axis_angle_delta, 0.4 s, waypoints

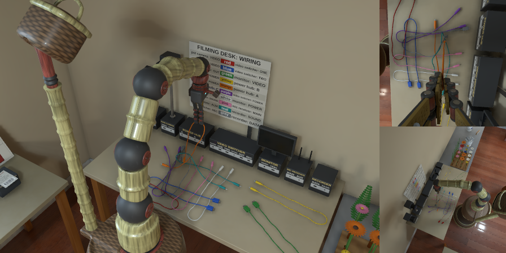R 595 64 1205, 0 0 -100, 99 12 0, 3. Base. Camera -595 -626 2271, 66 41 -63, 52 -85 -1

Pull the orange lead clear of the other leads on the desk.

position: -0.3 0.4 10.6; rotation: -0.04 0.13 -0.99 1.8; gripper: 0.0
